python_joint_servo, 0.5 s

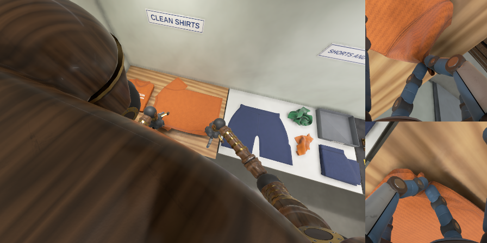R joints 44 28 -113 86 27 -76 -46, 432 -5 875, 0 -1 -100, -36 93 0, 0, tips 0 -9 179, 116 0 177, 0 11 179, -116 0 177. L joints -3 -41 21 118 14 -80 95, 201 392 940, 0 0 -100, 37 -93 0, 0, tips 0 10 179, 124 0 174, 0 -10 181, -116 0 177. Torso joints 720. Base. Head 38 70. Camera 76 34 1937, 27 20 -94, 61 -79 0
right.servo_j([0.762, 0.496, -1.977, 1.500, 0.466, -1.322, -0.805])
right.gripper.move(0.000)
right.move_thumb(0.000, -0.009, 0.179)
right.move_index(0.116, 0.000, 0.177)
right.move_middle(0.000, 0.011, 0.179)
right.move_ring(-0.116, 0.000, 0.177)
left.servo_j([-0.044, -0.710, 0.373, 2.068, 0.241, -1.397, 1.658])
left.gripper.move(0.000)
left.move_thumb(0.000, 0.010, 0.179)
left.move_index(0.124, 0.000, 0.174)
left.move_middle(0.000, -0.010, 0.181)
left.move_ring(-0.116, 0.000, 0.177)
torso.move(0.720)
base.move(0.000, 0.000, 0.000)
head.move(0.655, 1.227)

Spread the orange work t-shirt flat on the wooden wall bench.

right.servo_j([0.741, 0.498, -1.949, 1.497, 0.473, -1.330, -0.811])
right.move_thumb(0.000, 0.016, 0.162)
right.move_middle(0.000, -0.023, 0.153)
left.servo_j([-0.052, -0.673, 0.397, 2.081, 0.242, -1.451, 1.650])
left.move_thumb(0.000, -0.015, 0.163)
left.move_index(0.130, 0.000, 0.170)
left.move_middle(0.000, 0.027, 0.151)
left.move_ring(-0.115, 0.000, 0.177)
